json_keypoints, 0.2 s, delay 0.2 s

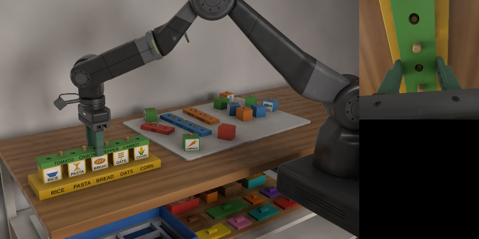R 493 511 85, 0 0 -100, 100 0 0, 48. Base. Camera -518 902 541, 79 -52 -33, -55 -83 1
{"arm": {"points": [493.5, 510.7, 204.5, 459.2, 510.7, 84.6, 527.0, 510.5, 84.4]}, "base": [0.0, 0.0, 0.000]}

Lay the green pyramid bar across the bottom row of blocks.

{"arm": {"points": [492.9, 510.0, 203.5, 453.5, 510.3, 83.4, 533.3, 510.0, 83.6]}, "base": [0.0, -0.2, 0.000]}
